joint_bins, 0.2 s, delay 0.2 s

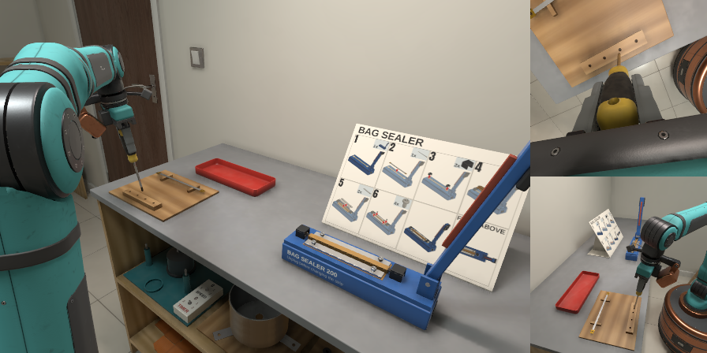R joints -36 7 85 -7 84 -114, 634 382 198, 12 -6 -99, -50 -87 -1, 31. Base. Camera -42 -281 518, 85 32 -42, 36 -93 2

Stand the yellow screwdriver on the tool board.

128 128 128 128 128 128 1 128 128 128
